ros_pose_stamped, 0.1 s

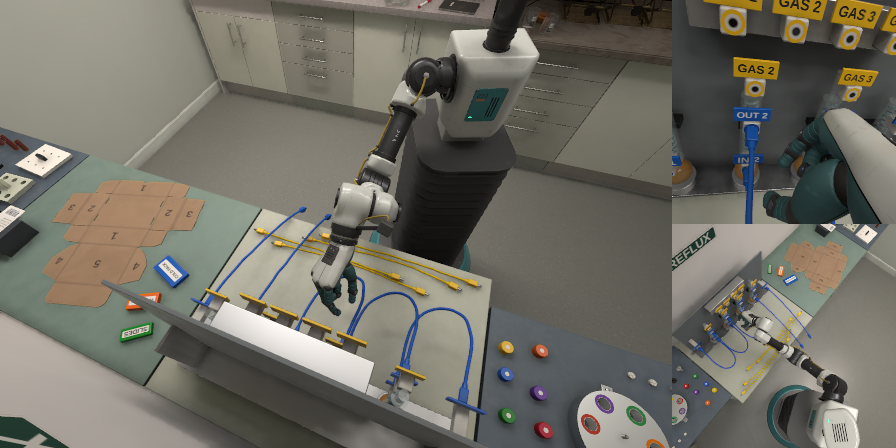R 629 -398 1043, 42 23 -87, 70 -70 15, 15, tips 15 26 124, 15 68 125, 7 44 74, -10 41 65, -21 39 60. Base. Camera 860 -385 1679, -57 -5 -82, -3 100 -4
pose: {position: {x: 0.6290, y: -0.3977, z: 1.0431}, orientation: {x: -0.889, y: -0.384, z: -0.249, w: 0.025}}
gripper: {position: 0.0151}
thumb: {thumb_x: 0.0150, thumb_y: 0.0260, thumb_z: 0.1244}
index: {index_x: 0.0149, index_y: 0.0683, index_z: 0.1254}
middle: {middle_x: 0.0067, middle_y: 0.0439, middle_z: 0.0741}
ring: {ring_x: -0.0096, ring_y: 0.0405, ring_z: 0.0655}
little: {little_x: -0.0215, little_y: 0.0388, little_z: 0.0596}
base: {forward: 0.0000, left: 0.0000, turn_left: 0.000}

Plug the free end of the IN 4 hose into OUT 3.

pose: {position: {x: 0.6124, y: -0.3963, z: 1.0340}, orientation: {x: -0.841, y: -0.498, z: -0.211, w: 0.033}}
gripper: {position: 0.0153}
thumb: {thumb_x: 0.0147, thumb_y: 0.0257, thumb_z: 0.1248}
index: {index_x: 0.0148, index_y: 0.0683, index_z: 0.1254}
middle: {middle_x: 0.0066, middle_y: 0.0439, middle_z: 0.0735}
ring: {ring_x: -0.0096, ring_y: 0.0406, ring_z: 0.0651}
little: {little_x: -0.0213, little_y: 0.0388, little_z: 0.0596}
base: {forward: 0.0002, left: 0.0000, turn_left: 0.000}
